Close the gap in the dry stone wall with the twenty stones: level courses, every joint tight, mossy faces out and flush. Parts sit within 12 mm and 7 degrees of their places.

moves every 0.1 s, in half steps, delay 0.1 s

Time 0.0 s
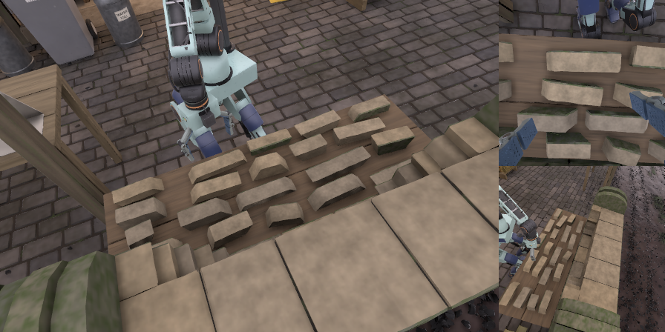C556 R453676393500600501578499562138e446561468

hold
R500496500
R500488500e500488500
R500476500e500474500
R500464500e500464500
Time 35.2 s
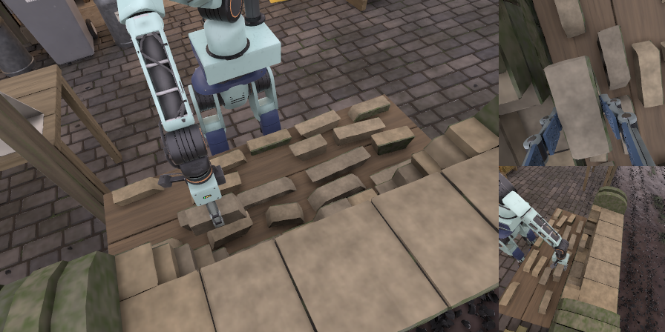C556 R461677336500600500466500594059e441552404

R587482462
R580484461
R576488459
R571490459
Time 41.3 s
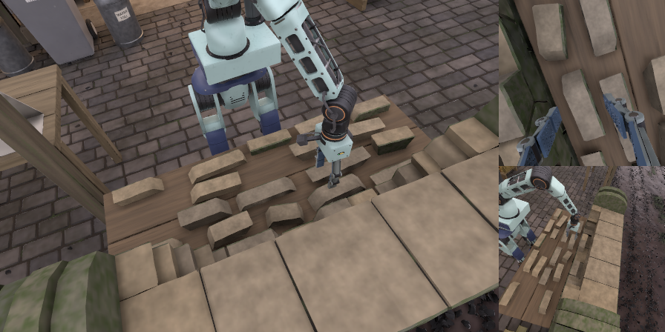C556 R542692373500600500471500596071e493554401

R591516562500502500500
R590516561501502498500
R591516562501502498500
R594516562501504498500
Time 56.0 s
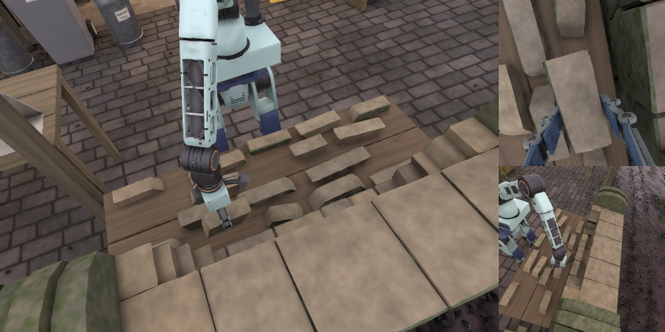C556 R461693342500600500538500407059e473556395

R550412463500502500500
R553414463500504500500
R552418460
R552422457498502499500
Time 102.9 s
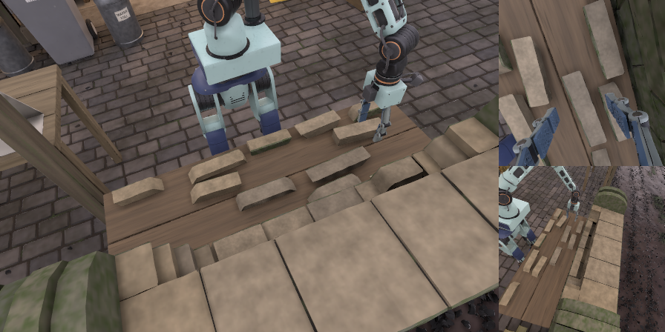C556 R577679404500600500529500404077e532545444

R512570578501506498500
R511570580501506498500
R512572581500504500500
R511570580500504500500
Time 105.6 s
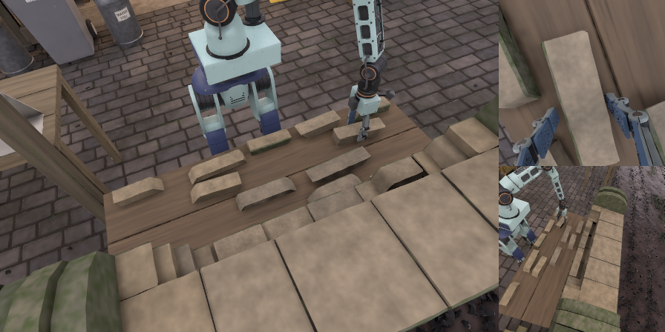C556 R582720437500600500522500403077e551570456

R500500500500500500467
hold
hold
hold
hold
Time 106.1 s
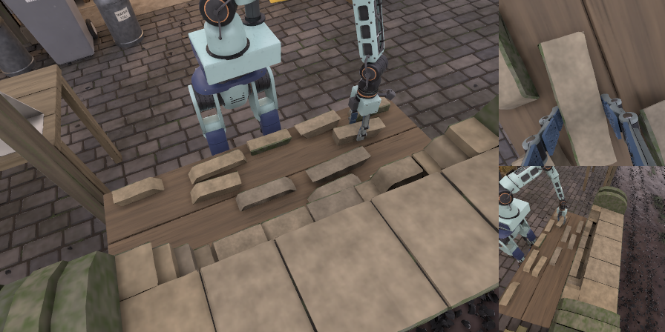C556 R582720436500600499522499403059e551570456

hold
hold
hold
R498476506
R498450506
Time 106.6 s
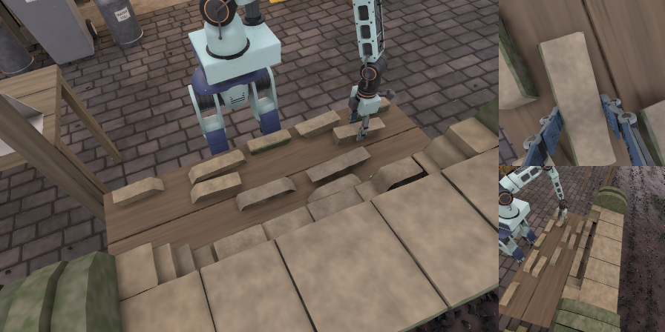C556 R582720437500600499522500403059e551570456

R504420498
R499400494
R488400483e457428499
R471412466
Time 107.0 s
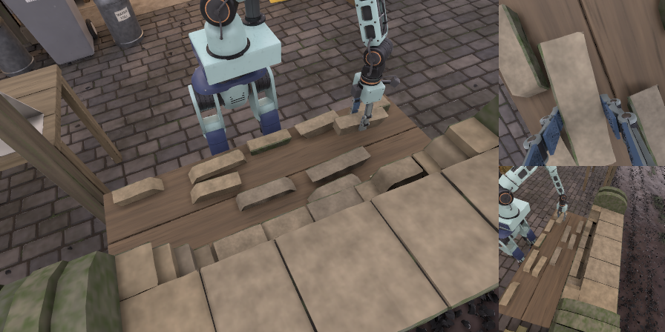C556 R581704436500600500522500403059e546559459

R450434445500498500500
R437452432
R432462425500498500500
R431462422500498500500
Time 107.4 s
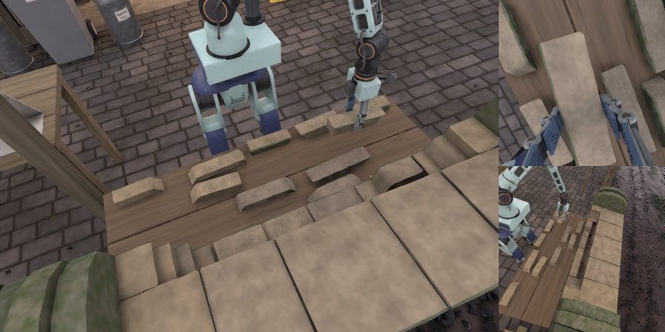C556 R570692424500600500523500403059e536547453

R430462424500496500500
R429462423
R429464426499498502500
R427464424499498502500
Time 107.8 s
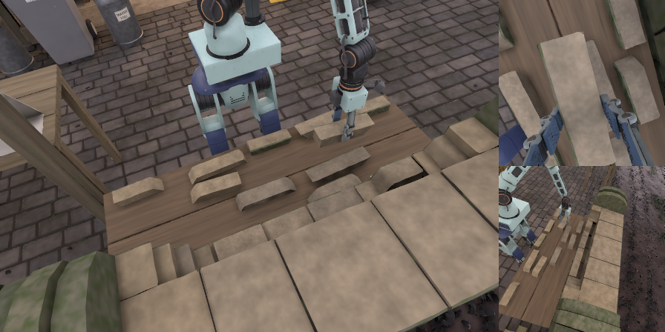C556 R555685408500600501526501403059e526541443

R432462428
R429462426500498500500
R426462426
R428462427497498500500
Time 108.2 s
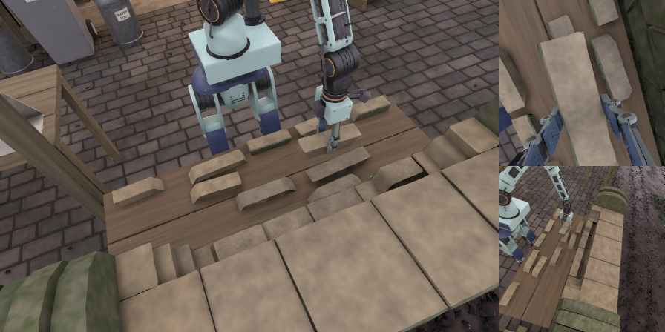C556 R540679392500600501528501404059e516537435

R430462427497498500500
R432462428
R430462427500498500500
R429464428
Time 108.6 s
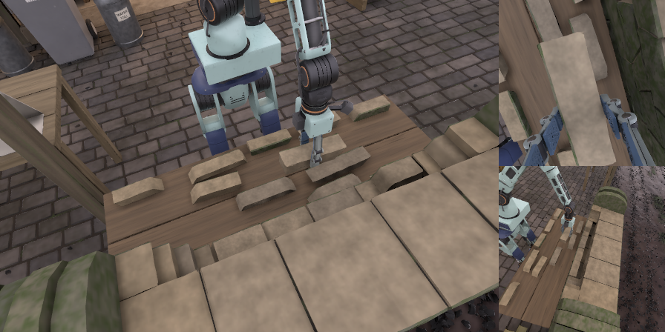C556 R525672376500600501529501404059e507534429

R428464427497498500500
R429462426497498500500
R429462426499498502500
R429462428499498502500e461508469
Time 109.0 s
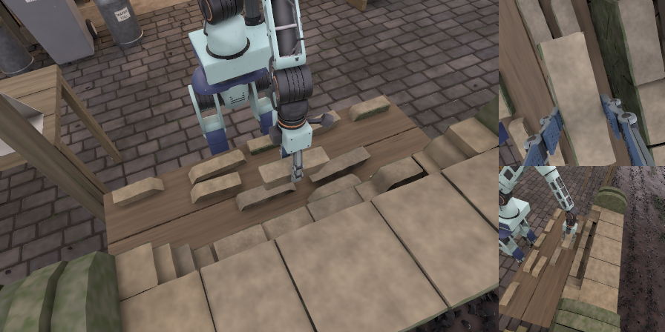C556 R510666360500600501531500405059e499535423

R431462430
R429460428498498499500
R428462427
R429464426497498500500
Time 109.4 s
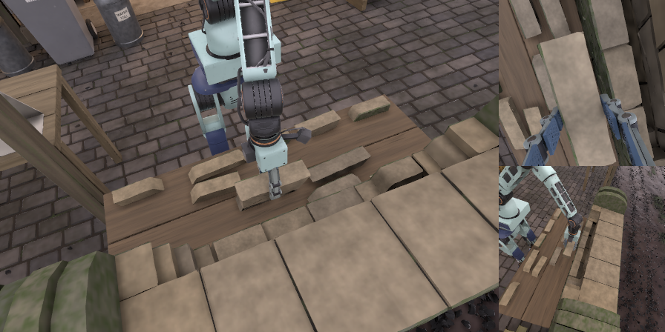C556 R495659344500600501533501406059e491537415

R434466425
R439466423499498502500
R447474422
R454480423497498500500
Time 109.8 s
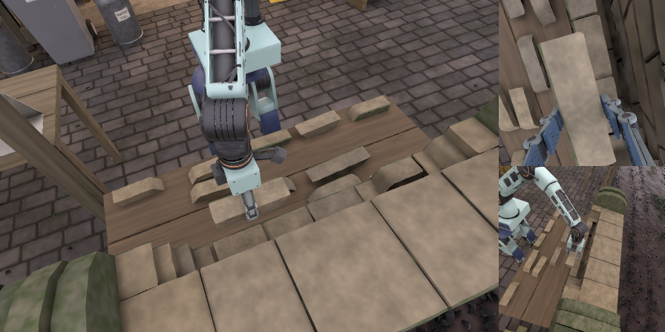C556 R481653327500600502534502406059e484543407

R470486435
R483490451
R496492473
R497490490
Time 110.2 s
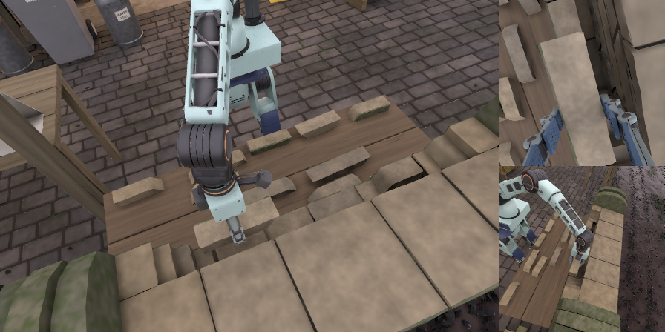C556 R475653314500600501535501406059e480554398

hold
hold
hold
hold
R502490501
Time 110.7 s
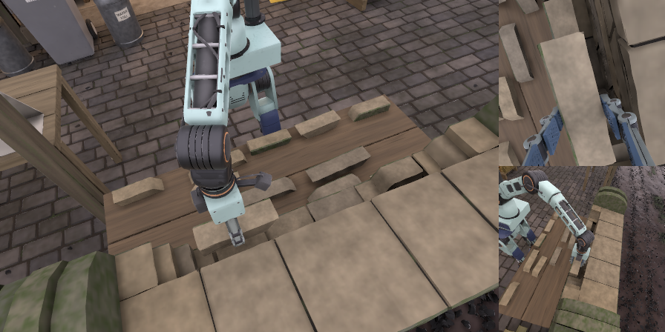C556 R475653314500600500535500406059e480554397

hold
R502490501
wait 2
R494508501
R488524498
R484538495
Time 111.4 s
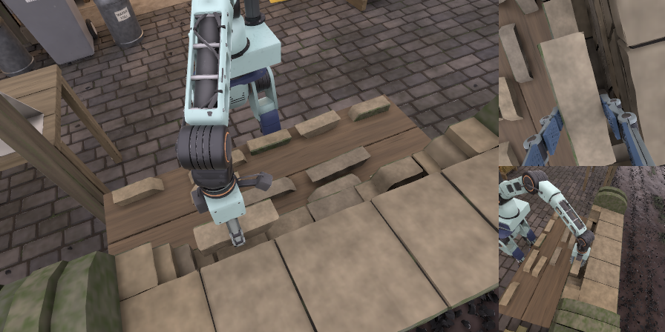C556 R475654314500600500535500406059e480555397

R484540495
R485536496
R487528497
R490520497
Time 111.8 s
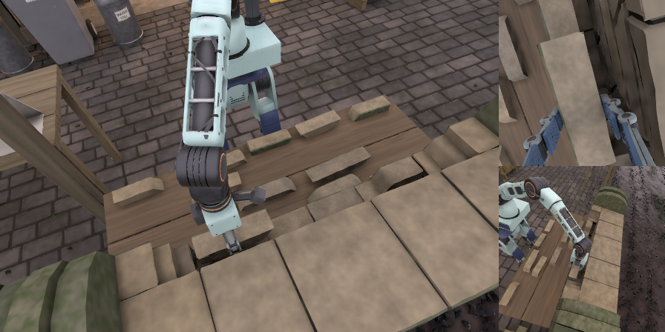C556 R471664313500600500535500406059e478560393

R493516499
R497506500
R499506502500500500512
hold
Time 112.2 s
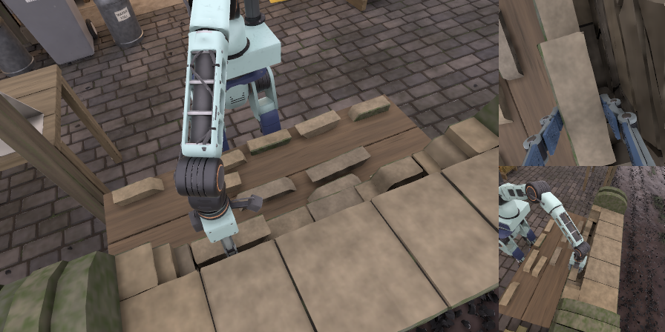C556 R470669312500600500535500406059e477563392

hold
hold
hold
hold
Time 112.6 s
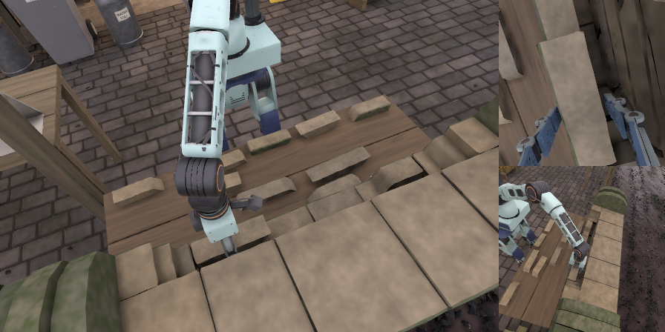C556 R470669312500600500535500406071e477563392

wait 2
R499502502
hold
R498502499
hold
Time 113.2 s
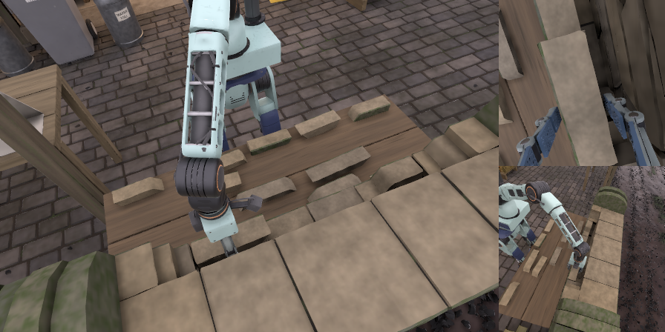C556 R469670312500600500535500406071e477563392

R500500500
R500496500
R500474500
R500452503
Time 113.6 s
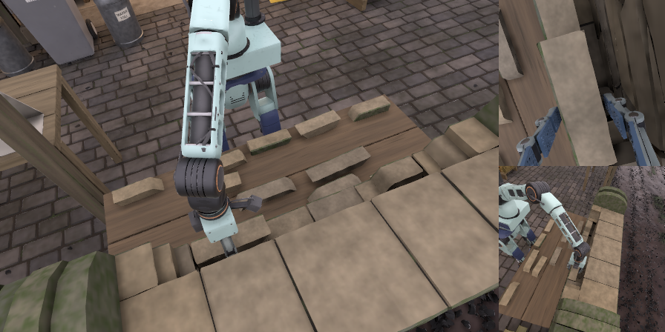C556 R469669312500600500535500406071e477563391

R505436517
R508438535
R516458564
R522486589
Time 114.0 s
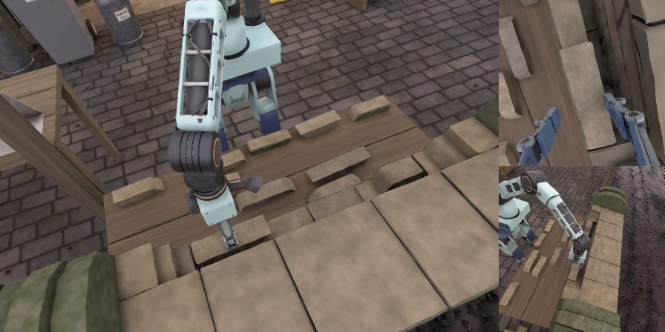C556 R471656317500600500535500406071e478554397

R534506599
R545518594
R558530582
R568540569
